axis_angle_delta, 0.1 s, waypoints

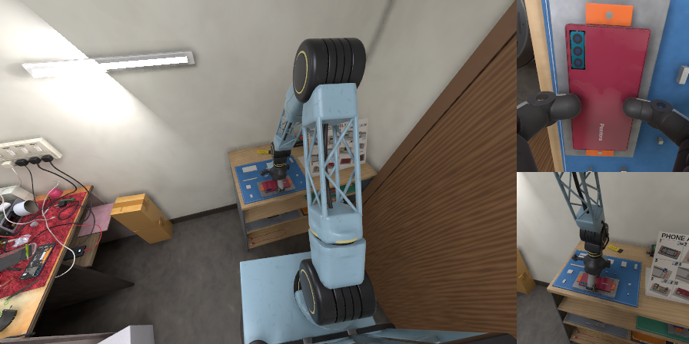R 616 6 33, 1 0 -100, 99 14 1, 43, tips 0 -35 155, 30 119 162, 0 31 157, -30 119 162. Camera 16 193 852, 65 -9 -75, -13 -99 0

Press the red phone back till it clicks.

position: 0.0 -0.1 -0.8; rotation: 0.31 -0.95 -0.06 0.5; gripper: 4.1; thumb: 0.0 0.2 0.2; index: 0.0 -0.6 0.5; middle: 0.0 -0.1 0.2; ring: 0.0 -0.3 0.2
